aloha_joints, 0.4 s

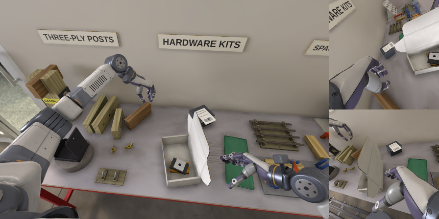R joints 8 55 -30 121 71 -48 47, 408 -128 210, -29 70 -65, 96 17 -24, 96, tips 15 -11 124, 21 103 125, 4 104 125, -12 105 122, -28 103 103. L joints 52 41 -39 72 82 -76 -34, 629 270 259, -12 -7 -99, -63 78 2, 18, tips 15 -30 124, 21 -64 125, 4 -63 126, -13 -64 121, -28 -66 109. Torso joints 846. Base. Head 17 46. Camera 127 25 759, 67 21 -72, 30 -96 0
[0.915, 0.717, -0.681, 1.263, 1.436, -1.334, -0.585, 0.19, 0.015, -0.030, 0.124, 0.021, -0.064, 0.125, 0.004, -0.063, 0.126, -0.013, -0.064, 0.121, -0.028, -0.066, 0.109, 0.146, 0.962, -0.532, 2.115, 1.242, -0.837, 0.817, 1.00, 0.015, -0.011, 0.124, 0.021, 0.103, 0.125, 0.004, 0.104, 0.125, -0.012, 0.105, 0.122, -0.028, 0.103, 0.103, 0.846, 0.000, 0.000, 0.000, 0.300, 0.799]

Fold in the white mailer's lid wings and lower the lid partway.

[1.020, 0.492, -0.773, 1.113, 1.441, -1.367, -0.609, 0.19, 0.015, -0.030, 0.124, 0.020, -0.063, 0.126, 0.004, -0.063, 0.126, -0.013, -0.064, 0.121, -0.027, -0.066, 0.109, 0.136, 0.907, -0.572, 2.121, 1.153, -0.837, 0.851, 1.00, 0.015, -0.010, 0.124, 0.021, 0.104, 0.125, 0.004, 0.105, 0.125, -0.013, 0.105, 0.122, -0.028, 0.103, 0.103, 0.846, 0.000, 0.000, 0.000, 0.299, 0.799]
